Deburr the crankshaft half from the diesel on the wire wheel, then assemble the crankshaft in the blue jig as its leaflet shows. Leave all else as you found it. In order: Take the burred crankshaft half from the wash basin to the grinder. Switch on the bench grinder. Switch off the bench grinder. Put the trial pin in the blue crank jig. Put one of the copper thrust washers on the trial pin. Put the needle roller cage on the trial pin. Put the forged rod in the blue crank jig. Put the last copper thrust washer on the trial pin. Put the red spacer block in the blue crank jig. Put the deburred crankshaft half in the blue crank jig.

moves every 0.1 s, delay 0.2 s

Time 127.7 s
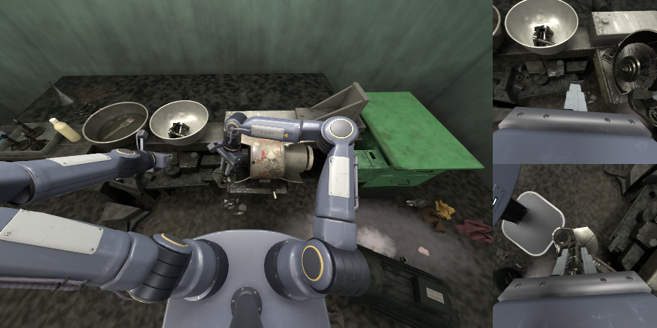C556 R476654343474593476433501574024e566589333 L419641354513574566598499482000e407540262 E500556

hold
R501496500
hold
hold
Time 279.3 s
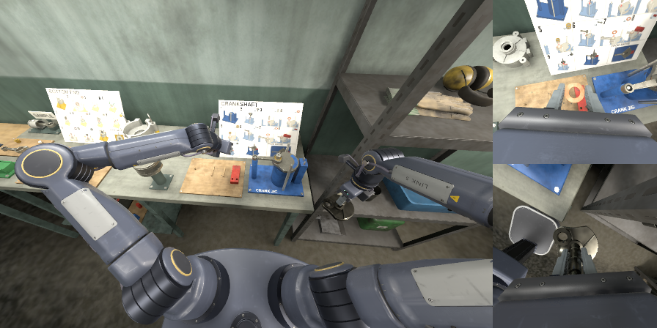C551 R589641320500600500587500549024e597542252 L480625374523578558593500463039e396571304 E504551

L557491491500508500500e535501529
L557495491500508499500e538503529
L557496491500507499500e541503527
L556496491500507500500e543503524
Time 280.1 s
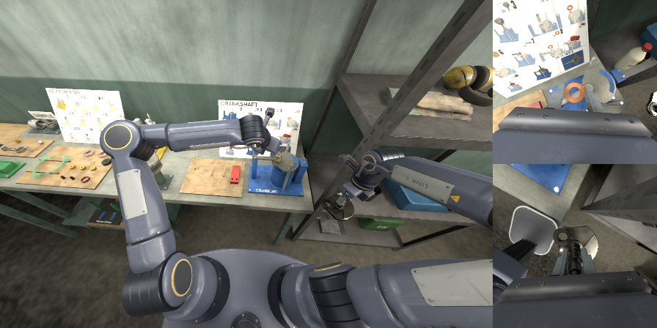C551 R589641320500600500587500549024e597542252 L526618368536578551582500443039e426571324 E504551

L507516498
L499510499
hold
hold
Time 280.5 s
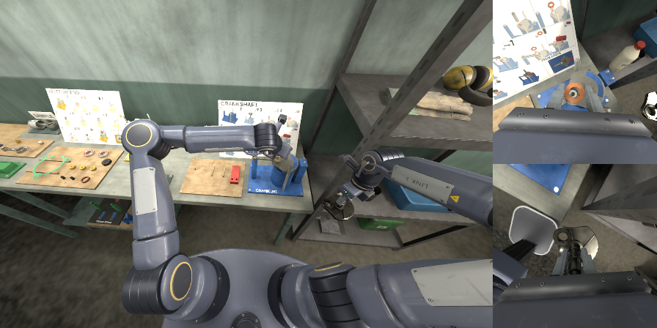C551 R589641320500600500587500549024e597542252 L534624367538577551580500440039e434574328 E504551

hold
hold
hold
hold
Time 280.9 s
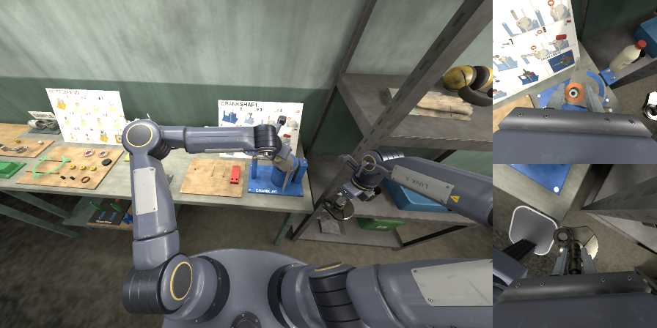C551 R589641320500600500587500549024e597542252 L534625367538577551580500440039e434574328 E504551

L498499499
hold
L498499499
hold
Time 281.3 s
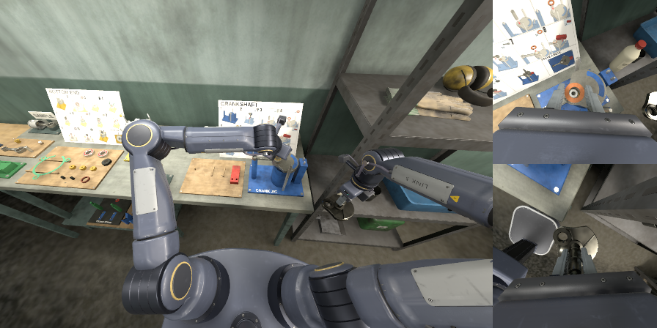C551 R589641320500600500587500549024e597542252 L534625367538577551580500440039e434574328 E504551

hold
L498500499
L497502499
L497503499
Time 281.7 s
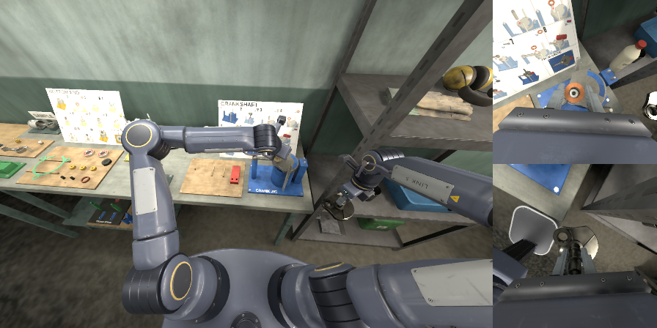C551 R589641320500600500587500549024e597542252 L534625367538577551580500440039e434574328 E504551

L498504499
L499504499
L499504499
L499504499
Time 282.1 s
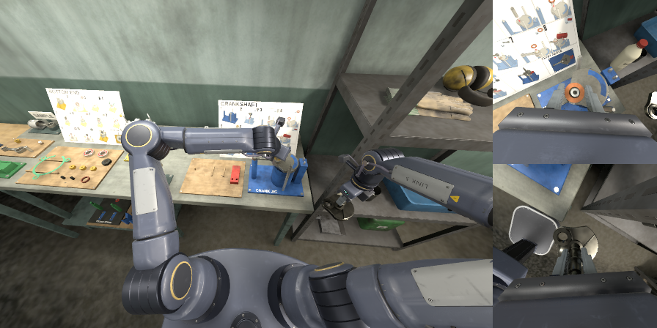C551 R589641320500600500587500549024e597542252 L534626367538577551580500440039e434575328 E504551

L499504499
L499504499
L499504498
L498503498
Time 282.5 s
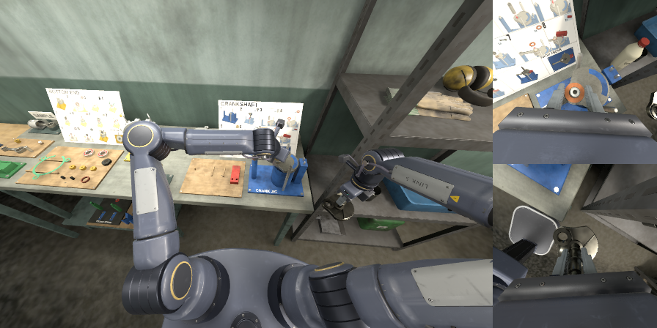C551 R589641320500600500587500549024e597542252 L534628367538578551580500440039e434576329 E504551

L498501499
hold
L499499499
hold
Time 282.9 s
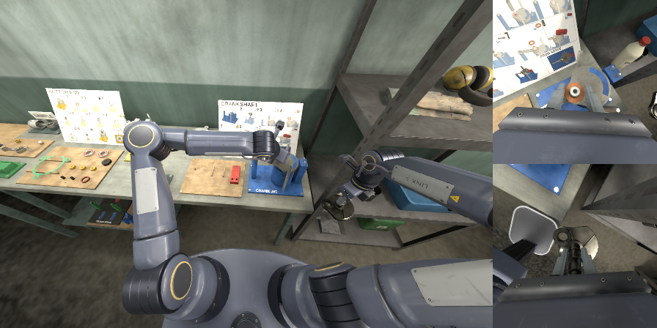C551 R589641320500600500587500549024e597542252 L534630367538577551580500440039e434576329 E504551

L499499499500500500514
hold
hold
hold
